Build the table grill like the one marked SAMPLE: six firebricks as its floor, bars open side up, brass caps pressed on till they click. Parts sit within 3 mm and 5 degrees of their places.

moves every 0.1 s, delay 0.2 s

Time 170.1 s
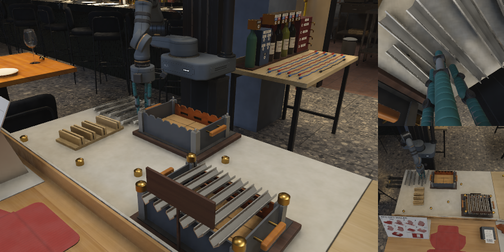C524 R452627576500600500424499565036e456506611

R507461492
R512458485499500501500
R517460479
R521464475
R524469471499500501500
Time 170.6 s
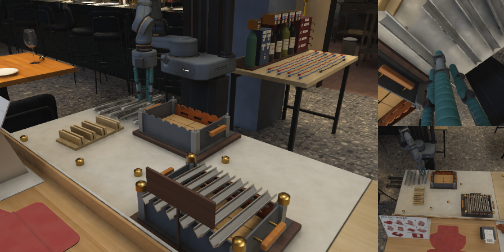C524 R456608571499600499424500565036e458497617

R527474468
R529478466498500501500e511505481
R529487464e512510477
R529495466498499501500
R524507472
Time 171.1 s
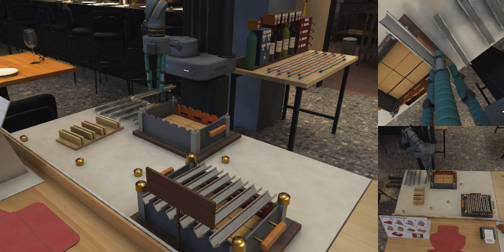C524 R471593554497600498424499565036e463495611

R517515480
R508515489
R502511496
R500506500
hold
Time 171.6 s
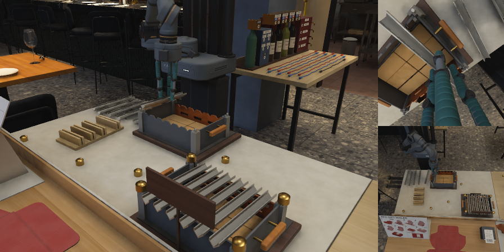C524 R480598543496600497424499565036e468502598

hold
hold
R500505499499500500500
R500511499
R500513499499500500500
R500512499
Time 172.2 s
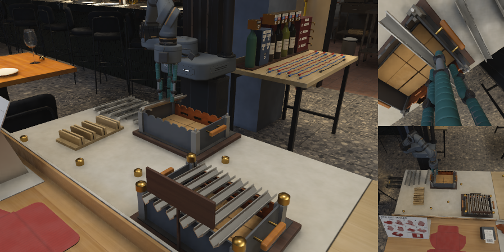C524 R480600543497600496424500565036e468503598

R500511500
R500509500
R500505500
hold
hold
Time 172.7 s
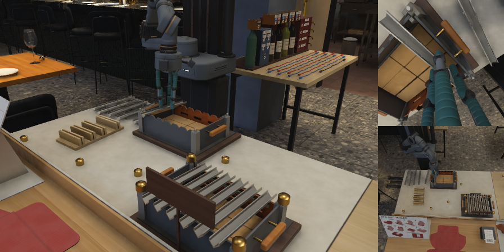C524 R480607542497600495424501565036e469506596

R500500500
hold
hold
hold
R500500500500500500510
R500500500500500500505
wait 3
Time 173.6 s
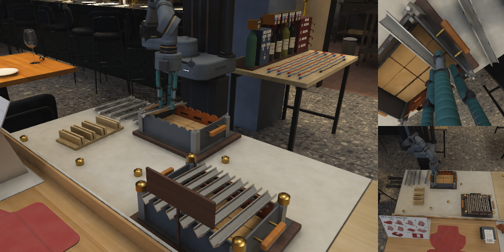C524 R480607542497600495424501565040e469506596

hold
R500497500
R500493501
R498488505
R496485512501501500508
R491485525501502499500
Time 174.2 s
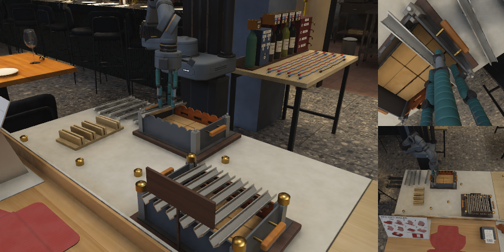C524 R480605543497600495424501565041e469505597

R485488538502504499500
R482496545502505498500
R483506546502505498500e491485528
R485519541503504499500e493490516
R487530533503503499500e495499505
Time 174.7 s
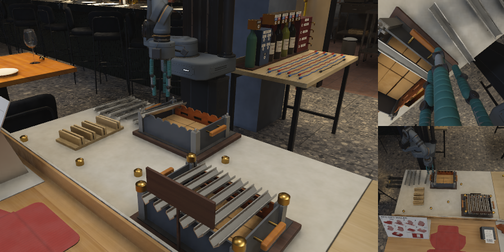C524 R473600560499600497428501570049e465496611

R491534522502502499500e497505493
R495532513e499508486
R498523505501501500500
R499514502
R500507501
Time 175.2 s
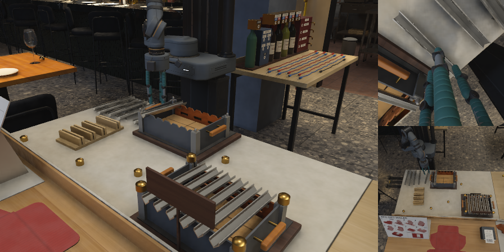C524 R468616574500600500431500573049e463496613

hold
hold
hold
R500505500
R499511500
R499515499
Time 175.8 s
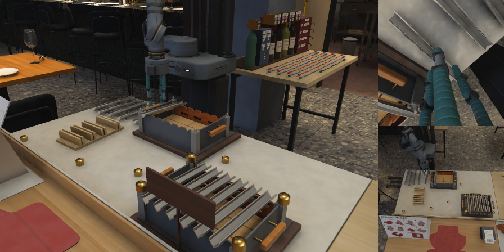C524 R468618574500600500432500573049e463498610

R500516499
R500513500
R500509501
R500505501
hold
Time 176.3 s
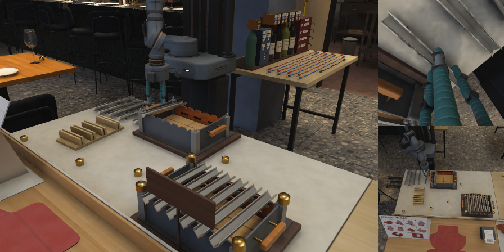C524 R468626574500600500432500573049e464502606

hold
R500499500500500500479
hold
hold
hold
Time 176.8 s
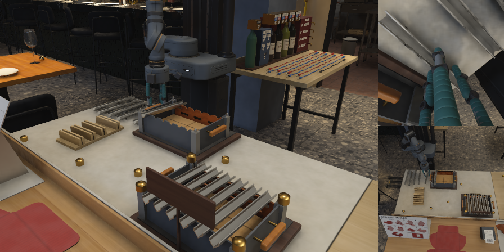C524 R468627574500600500432500573048e464503605

hold
hold
hold
hold
hold
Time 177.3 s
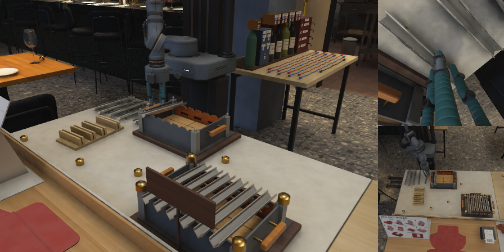C524 R468627574500600500432500573036e464503605

hold
R500493500
R500483499
R501469498
R502458496
R505453490500499500500
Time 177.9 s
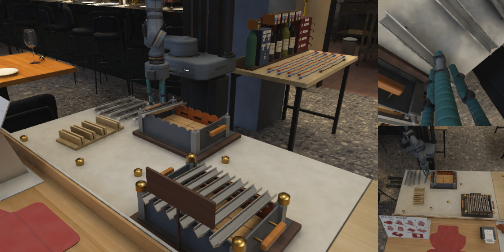C524 R468622574500600500432500573036e463501607

R508454484500498501500
R512459476500498501500
R516465468499498501500
R520474461499497501500
R522484457499496502500
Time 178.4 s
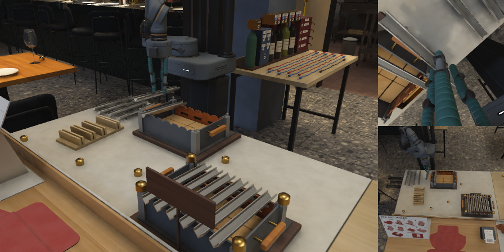C524 R472598565500600499430500571036e462491614

R523494454498496502500e514515466
R523502456498496502500
R520510464498497501500
R515515471497498500500
R508515482
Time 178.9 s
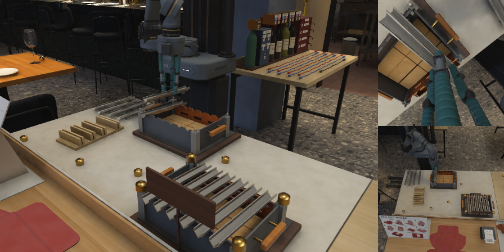C524 R485593543497600498425499566036e468496598

R504511493498499500500
R501506498
hold
hold
hold
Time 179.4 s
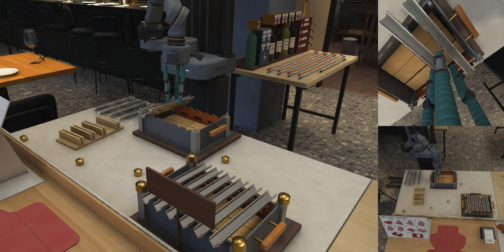C524 R488599536496600496424500565036e472501590

R501504500
R501510499499500500500
R501513499
R500511500
R500510501
R500508500
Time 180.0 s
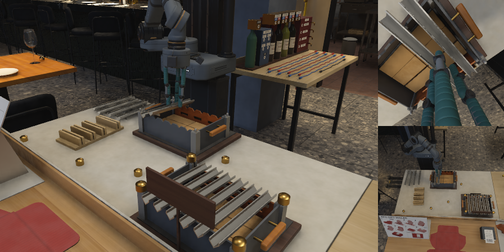C524 R488603536496600495424501565036e472503589

R500505500
hold
hold
R500501500500500500510
R500500500500500500505
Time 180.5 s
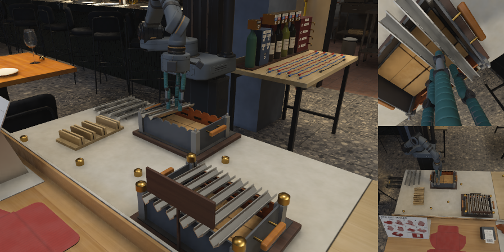C524 R488606536496600495424501565036e473504588

hold
R500500500
hold
hold
R500496500
R500491501
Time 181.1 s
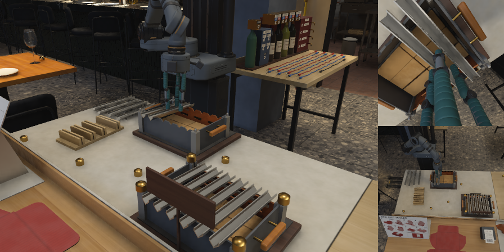C524 R488606536496600495424501565041e473504588

R497486505
R491484512500500500508
R481488525501500499500
R472493536
R467497541502499499500
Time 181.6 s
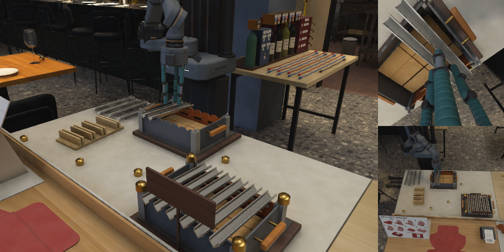C524 R485600540497600495424501565045e471501592

R467501542
R468505541
R467508541502500500500
R467511541503500499500
R468513541e488497523
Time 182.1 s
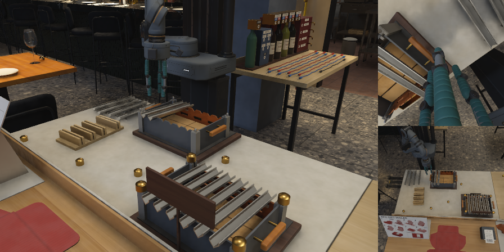C524 R467601562498600496423501564049e462493610

R469517540502499499500e489501521
R471520537
R476524530
R482526522501500500500
R490521513
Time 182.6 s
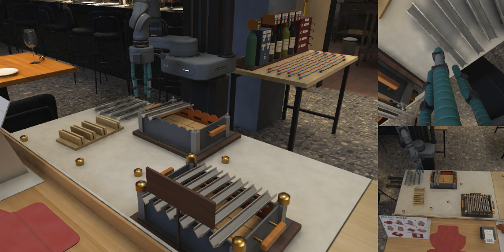C524 R450610583500600499423501563049e455491622

R496514506
R499507502
hold
hold
R500505499
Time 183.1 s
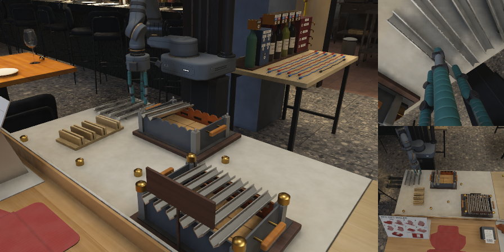C524 R446618588500600499423500563049e452495620

R499511498501500500500
R499515498501499500500
R499516499
R500513500
R500509500
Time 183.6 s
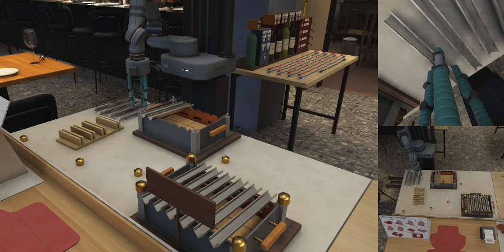C524 R446623587500600501422500563049e451498617

R500505500
hold
hold
R500500500500500500479
hold
hold
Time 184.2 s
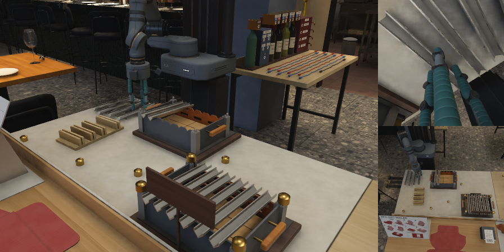C524 R446627587500600500422500563049e451500614

hold
hold
hold
hold
hold
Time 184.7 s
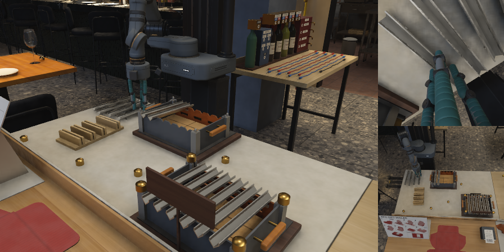C524 R446627587500600500422500563036e451501614

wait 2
R500492500
R501482499
R504469495
R509459489500500501500
R515457482
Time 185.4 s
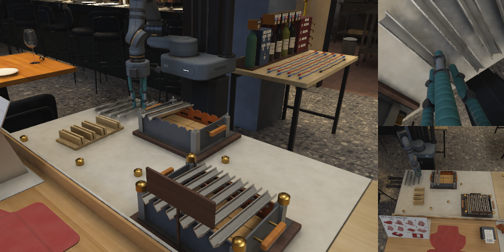C524 R446623587500600500422500563036e451498616

R520460475
R525467469500501500500
R529473465499501500500
R531479463e511503484
R532483462499500501490
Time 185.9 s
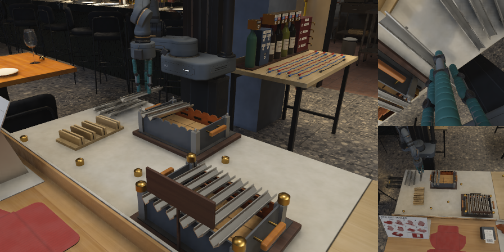C524 R455602576499600500422499563036e456489621

R533487461498501501500
R533491460
R533495460498500500500
R533498460
R534501460498501501500
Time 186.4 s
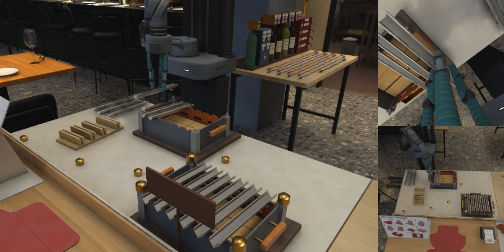C524 R473593556498600499423499564036e463492608

R533504461
R529508466498500500500
R523511472
R514511483498500500500
R506509492498500500500
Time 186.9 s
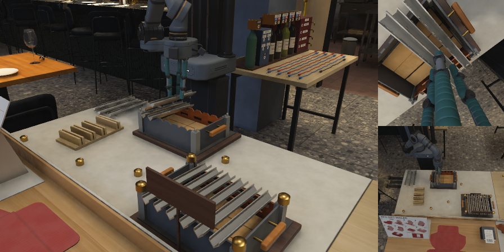C524 R491595535497600498424499565036e473500588

R501505497
hold
hold
hold
R501505500499500500500
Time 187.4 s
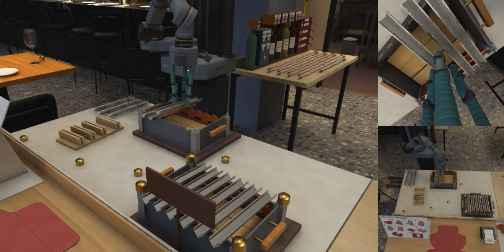C524 R495599530497600496424500565036e476503583

R501510500
R501512500
R500512500e501510499
R500511500e501509499
R500509500
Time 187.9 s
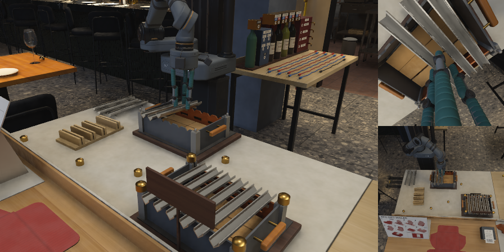C524 R495603529497600495424500565036e477505583

hold
hold
hold
R500500500500500500510
R500501500500500500505
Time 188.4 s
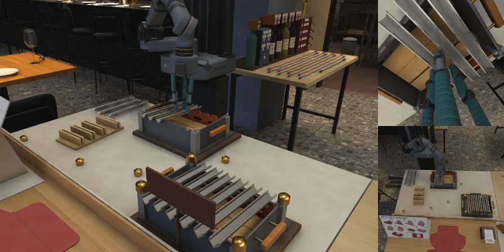C524 R495606529497600495424500565036e477508582

hold
hold
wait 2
R501496501
R500491502
R496486505
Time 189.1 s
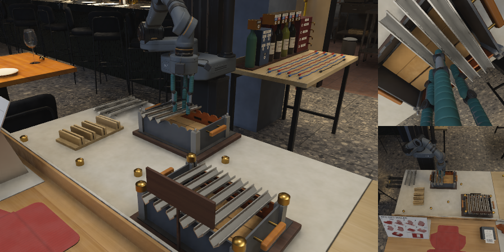C524 R495607529497600495424501565041e477508582

R490485511500500500508
R479488523
R469492534501499499500
R465495539
R465499540
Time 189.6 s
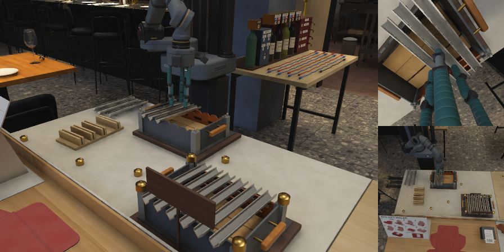C524 R491600535497600495424501565048e473502589

R465502540502500500500
R465503540502499500500
R464504540502499499500
R464505540
R465507539502500500500
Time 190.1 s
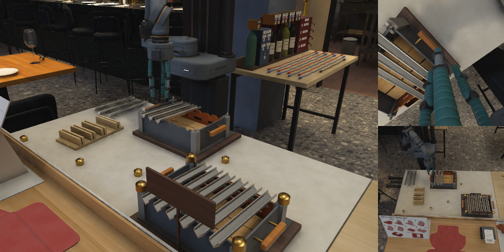C524 R471600557498600496423501564049e463494608

R466509539502500500500
R465510539e489499524
R465512539502500500500
R466515539
R467518535501499500500
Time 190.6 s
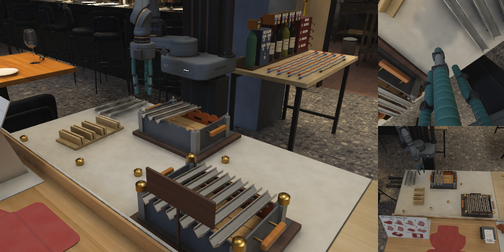C524 R451604578499600498423501563049e455490623

R473521530
R480522524501500500500
R488518514
R494513505
R498507501
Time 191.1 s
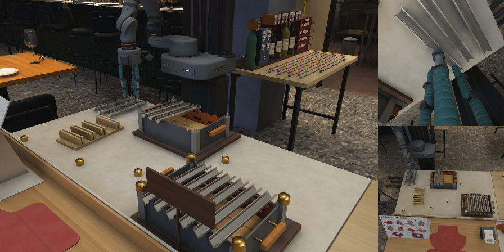C524 R435615596500600499422501562049e447492628

R500502501
hold
hold
R500506498
R500512498501499500500
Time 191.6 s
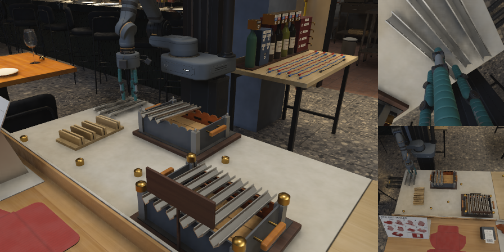C524 R434618598500600500422500563049e446494627

R499515497
R499515498
R500513499
R500509500
R500505500
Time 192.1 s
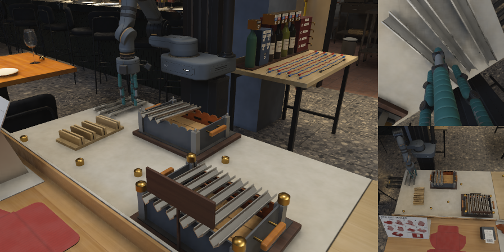C524 R434624597500600501421500562049e444498622

hold
hold
R500499500500499500479
hold
R500500500500500500500
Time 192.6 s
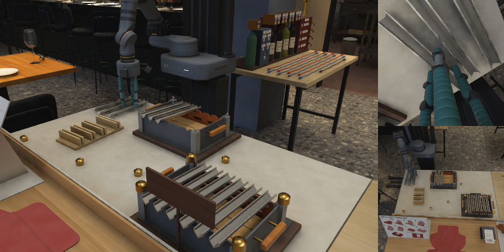C524 R434627596500600500421500562049e443500620

hold
hold
hold
hold
hold
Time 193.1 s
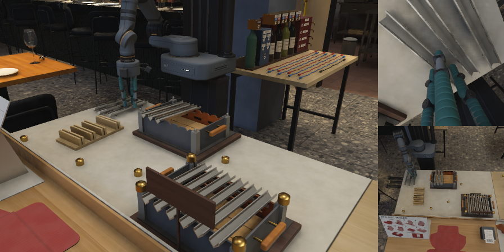C524 R434627596500600500421500561037e443500620

hold
hold
R501493500
R502483498
R508472491e512486513
R516465483
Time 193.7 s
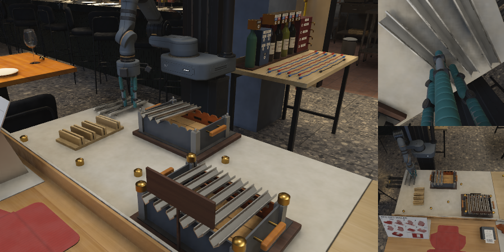C524 R434626596500600501421500561036e444499621

R523465475
R527469470499501500500
R529474467
R532477466499501500500
R532480465
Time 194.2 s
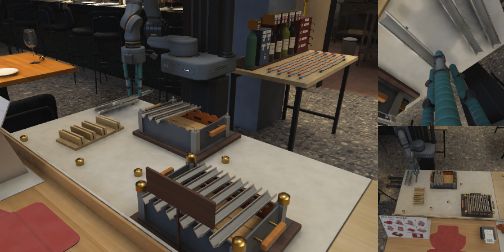C524 R443609586499600500421500562036e452491625

R533482464499500500500
R533485463499500500500
R534487463499501501500
R534488463
R534489463498500500500e514509476
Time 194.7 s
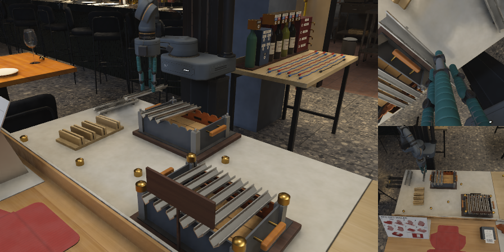C524 R461598567499600499422499563036e458490616

R534491463
R534493463498501500500
R535495461
R535497461
R535500462498500501500
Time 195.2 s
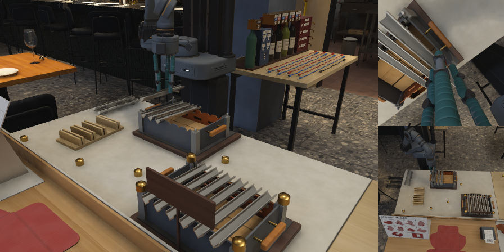C524 R480592547498600498423499564036e466495600

R533504464
R528509470498500500500
R522513476498500500500
R512514485
R505511494
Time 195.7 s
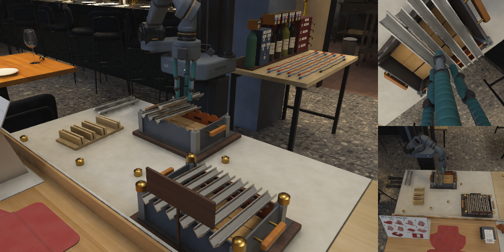C524 R499594527497600498424499565036e478503581

R501506499
hold
hold
hold
R500504500500501500500
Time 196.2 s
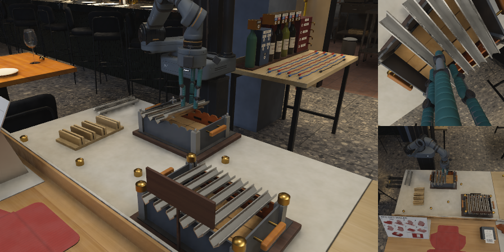C524 R502599523496600496424500565036e481507577

R500510499499501500500
R500513499
R500512501
R500510501
R500508500e501508499
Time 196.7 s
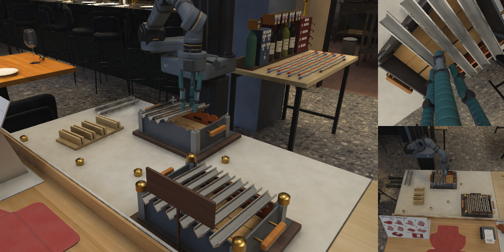C524 R502603523496600495424500565036e481508577

R500505500
R500501500
hold
hold
R500500499500500500510
